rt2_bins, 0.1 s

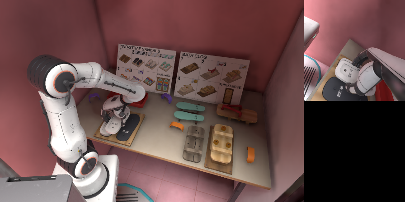R 388 -77 77, 2 3 -100, 41 91 4, 72, tips 22 18 177, 34 110 178, 9 113 178, -14 60 80, -31 59 73. Base. Camera -343 -293 902, 73 0 -68, -3 -100 -4

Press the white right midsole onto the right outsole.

0 123 116 126 128 128 128 147 128 128 128 128 128 128 128 128 128 128 128 128 128 128 128 128 128 128
